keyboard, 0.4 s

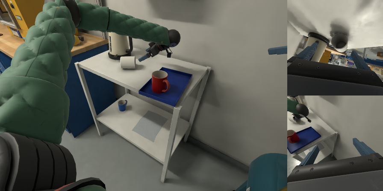R 481 158 470, -15 46 87, 89 -31 32, 110. L 3 354 847, -70 59 39, -39 13 -91, 110. Camera 452, 0 63 78, 100 1 0

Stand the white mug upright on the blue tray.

L> a48 f13 w11 k6 q14 l2
